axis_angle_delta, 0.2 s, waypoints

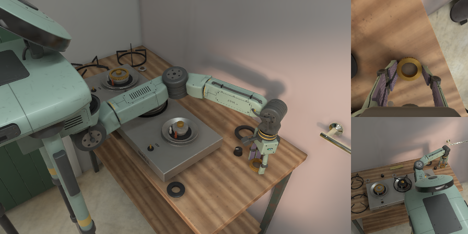R 706 -387 19, 0 0 -100, -50 -87 0, 58. Base. Camera 25 -737 840, 47 59 -65, 79 -62 1

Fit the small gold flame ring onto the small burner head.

position: -0.1 0.3 1.5; gripper: 4.7
base: 0.0 0.0 0.0
